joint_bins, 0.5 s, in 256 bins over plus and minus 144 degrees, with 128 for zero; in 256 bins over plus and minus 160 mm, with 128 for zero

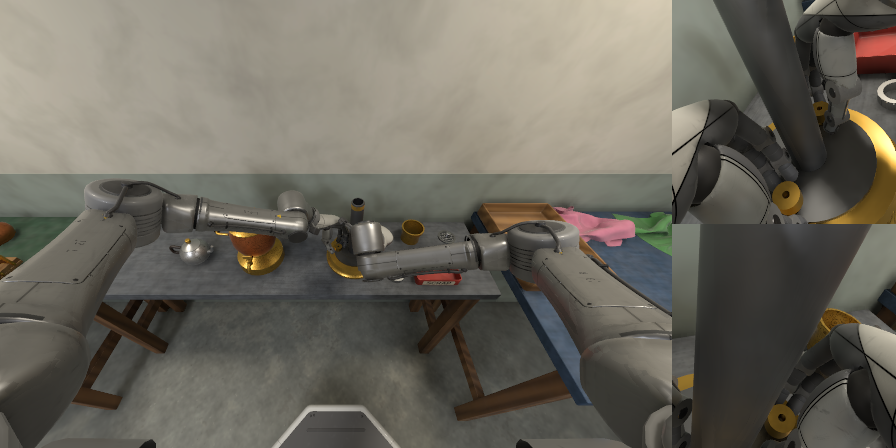R joints 59 37 -89 106 25 -92 146, 636 -115 53, 20 17 -97, 64 -77 0, 31, tips 15 27 134, 25 74 136, 7 74 135, -11 74 131. L joints 70 38 -94 93 70 -24 33, 637 -6 55, -20 -17 -96, -65 76 0, 30, tips 15 -28 135, 25 -74 135, 6 -74 136, -12 -75 131. Torso joints 706. Base. Head 0 46. Camera 137 0 685, 69 0 -72, 0 -100 0

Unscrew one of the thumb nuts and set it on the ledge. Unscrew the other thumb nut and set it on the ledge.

128 128 128 128 128 128 128 41 129 134 129 128 118 128 128 125 127 128 121 128 128 128 128 128 128 128 128 10 130 120 128 128 135 128 128 132 129 128 135 128 128 128 128 128 128 128
